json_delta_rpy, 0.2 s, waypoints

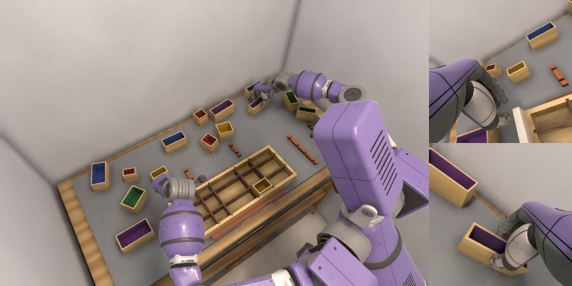R 709 -351 75, -1 0 -100, 100 -5 -1, 28, tips 14 28 125, 24 71 125, 3 72 124, -10 40 66. L 572 298 185, -1 0 -100, -100 0 1, 14, tips 14 -28 124, 21 -56 125, 4 -57 126, -10 -40 66. Base. Camera 147 492 1104, 42 -40 -81, -69 -72 0

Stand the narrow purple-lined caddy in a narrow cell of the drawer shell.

{"right": {"position": {"x": -1.0, "y": 3.1, "z": 26.8}, "rotation": {"roll": 0.0, "pitch": -0.1, "yaw": 0.0}, "grip": 0.14, "thumb": {"thumb_x": 0.6, "thumb_y": 14.5, "thumb_z": -3.7}, "index": {"index_x": -0.5, "index_y": -6.7, "index_z": -1.3}, "middle": {"middle_x": 0.2, "middle_y": -7.2, "middle_z": -2.0}, "ring": {"ring_x": 0.0, "ring_y": 0.0, "ring_z": 0.6}}, "left": {"rotation": {"roll": -0.1, "pitch": -0.1, "yaw": -0.1}, "thumb": {"thumb_x": 0.2, "thumb_y": -0.4, "thumb_z": 0.8}, "index": {"index_x": 0.0, "index_y": -0.2, "index_z": 0.1}, "middle": {"middle_x": 0.0, "middle_y": 0.2, "middle_z": -0.8}, "ring": {"ring_x": 0.0, "ring_y": 0.7, "ring_z": 0.0}}, "base": {"forward": 0.0, "left": 0.1, "turn_left": 0.0}}
